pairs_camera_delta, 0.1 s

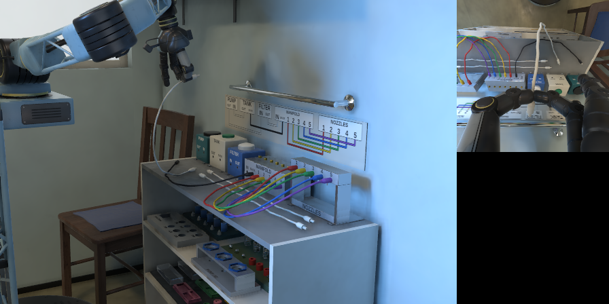R -141 -231 1731, 24 91 35, -45 -21 87, 0, tips 0 -9 157, 30 95 177, 0 8 159, -30 94 177. Camera 491, 0 -98 -21

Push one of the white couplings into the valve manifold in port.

position x=+17 y=+49 z=-10 rotation rx=-3.0 ry=-0.5 rz=+4.5 thumb thumb_x=+0 thumb_y=+18 thumb_z=-13 index index_x=+0 index_y=-1 index_z=+0 middle middle_x=+0 middle_y=-28 middle_z=-21 ring ring_x=+0 ring_y=+0 ring_z=+0
